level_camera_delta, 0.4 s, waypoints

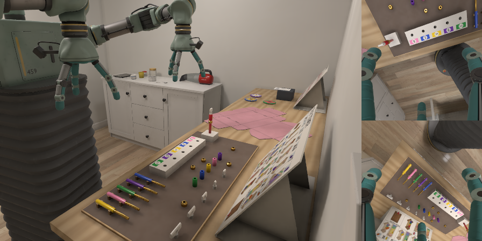R -257 153 593, 0 100 0, 36 0 93, 142, tips 0 -82 147, 71 41 147, -71 41 147. L 8 147 904, 0 100 0, -36 0 -93, 142, tips 0 82 147, 71 -41 147, -71 -41 147. Base. Camera 1274, 0 35 94, 100 0 0

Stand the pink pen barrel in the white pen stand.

R500500500500500500500 L501500500 B573585449
